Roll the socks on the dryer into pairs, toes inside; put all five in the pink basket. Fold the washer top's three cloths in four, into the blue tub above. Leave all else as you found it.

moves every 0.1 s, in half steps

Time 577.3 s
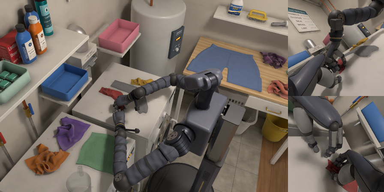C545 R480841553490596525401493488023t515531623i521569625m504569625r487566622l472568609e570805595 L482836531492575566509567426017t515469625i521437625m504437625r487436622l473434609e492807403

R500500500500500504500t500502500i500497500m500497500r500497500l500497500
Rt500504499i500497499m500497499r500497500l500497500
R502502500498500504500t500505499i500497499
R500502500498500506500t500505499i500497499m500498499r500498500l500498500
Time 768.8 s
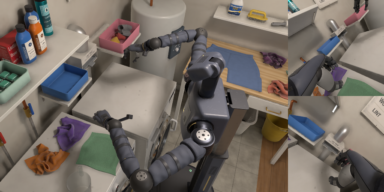C545 R492766596473596510411471536045t515517624i521577625m504577625r487578622l472580609e602726614 L462790482485594530553533422045t515483624i521423626m504423626r487423622l472421610e513750375

R485522431498492498500e449570520 L491510461498484496500
R481528411498492498500 L491516455498480494500
R481530411498492498500 L493518456498480494500
R480532413498492498500 L493520458498482494500
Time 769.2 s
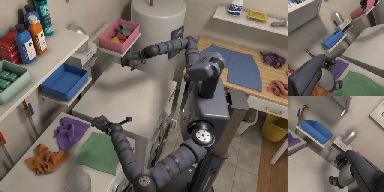C545 R488771578474596506409473531045t515517624i521577625m504577625r487578622l472580609e587748617 L460793473485595526564530429045t515483624i521423626m504423626r487422622l472420610e516751370

R480532413498492500500 L493522458498482494500
R479532411498492498500 L493524458497482492500
R479532411498492498500 L495526456497482492500e515498483
R479534411496492498500 L495528458497482492500e515500483
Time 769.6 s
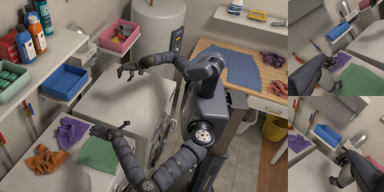C545 R484779559474597503407474526045t515517624i521577625m504577625r487578622l472580609e566771610 L458798463487597522575525439045t515483624i521423626m504423626r487422622l472420610e520753366

R480536413496494498500 L493528462499482492500
R480538415498494498500 L493530464499484492500
R480540415498494498500e440538448 L495532464499484492500
R480540417496494498500 L498534468499484492500
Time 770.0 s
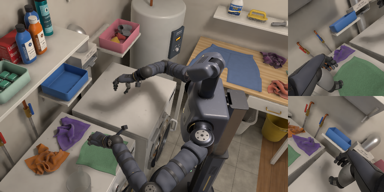C545 R479787540476597500405476522045t515517624i521577625m504577625r487578622l472580609e550782598 L457805455490597521584519449045t515483624i521423626m504423626r487422622l472420610e523755363

R480542419496494498500 L496534472497486492500
R480544423496496496500 L497532480498488494500
R480546425496496496500 L497532486498490494500
R483550427496496496500 L499532492498490494500
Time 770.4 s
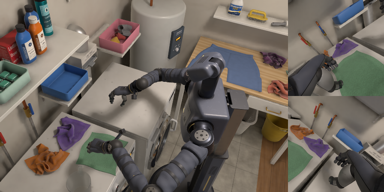C545 R475797522478597496404479519045t515517624i521577625m504577625r487578622l472580609e541790585 L457813450493598518589514457045t515483624i521423626m504423626r487422622l472420610e524757363

R483556429496496494500 L500532496498492494500
R483560429495498492500 L500532496498494496500
R481564433495498492500e482524449 L500532496498494496500
R481566435495498492500e490528449 L498532496498494496500
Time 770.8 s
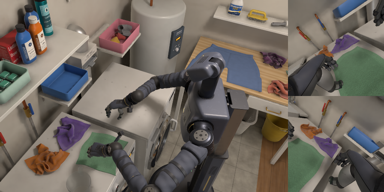C545 R471810506484598492403485518045t515517624i521577625m504577625r487578622l472580609e536797573 L457820449496599517592510462045t515483624i521423626m504423626r487422622l472420610e523761364

R483564437495498492500e496534444 L500532498498494494500
R486562441495498492500 L500530498
R486558449495498492500 L500526498498496496500
R487546459496498494500 L502522500
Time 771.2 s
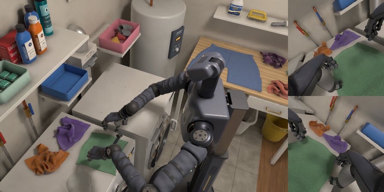C545 R468824493490599489402492517045t515517624i521577625m504577625r487578622l472580609e535803562 L456827448499599515594506466045t515483624i521423626m504423626r487422622l472420610e522763366

R492534471498498496500 L500516500500498498500
R497518484498500498500 L500508500
R500506494
hold
